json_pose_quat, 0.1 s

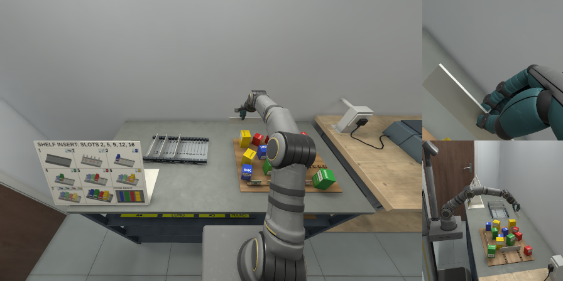R 673 -16 188, 4 0 -100, 100 3 4, 0, tips 13 34 104, 19 45 105, 5 44 105. Base. Head 0 46. Camera 21 159 682, 70 0 -72, 0 -100 0
{"arm": {"position": [0.673, -0.016, 0.188], "rotation": [0.016, 0.695, 0.719, 0.013], "gripper": 0.000, "thumb": [0.013, 0.034, 0.104], "index": [0.019, 0.045, 0.105], "middle": [0.005, 0.044, 0.105]}, "base": [0.000, 0.000, 0.000], "head": [0.000, 0.801]}

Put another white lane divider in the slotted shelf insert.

{"arm": {"position": [0.671, 0.060, 0.186], "rotation": [0.014, 0.581, 0.813, 0.021], "thumb": [0.015, 0.050, 0.097], "index": [0.018, 0.037, 0.102], "middle": [0.004, 0.036, 0.100]}}
